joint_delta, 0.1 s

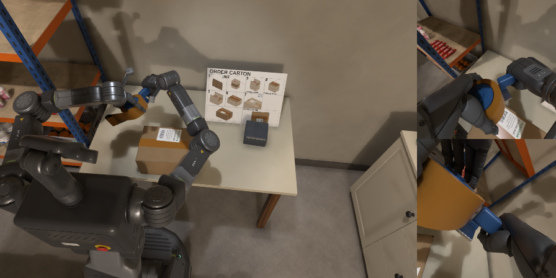R joints 70 22 -51 73 -106 64 151, 622 -54 1093, 25 9 -96, 42 89 19, 0, tips 36 62 104, 20 35 72, 6 33 71, -9 30 70, -22 30 70. L joints 96 16 -82 99 -115 99 -36, 498 -23 1149, 22 -48 -85, -58 -76 28, 96, tips 9 8 123, 18 -119 116, 3 -116 120, -15 -114 118, -29 -108 99. Torso joints 373. Base. Camera -282 -397 2047, 57 4 -82, 8 -100 0

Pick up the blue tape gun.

R508496495501493509522500t499503498i501509479m500511481r498509477l500511475 L500495497498498499498500t503510496i502492494m501492494r502493495l501494495 B500500500
